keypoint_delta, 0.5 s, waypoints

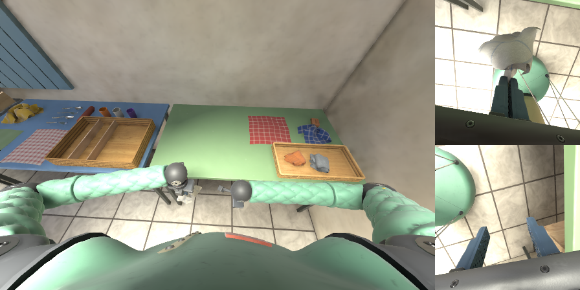R 99 790 250, 1 98 17, 5 -17 98, 56. L -162 731 260, 0 100 0, 99 0 -14, 2. Base. Head 0 52. Camera 1614, 0 79 61, 100 0 0

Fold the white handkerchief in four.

R500456500 L500456500495500500504500499 B500500500 E501500
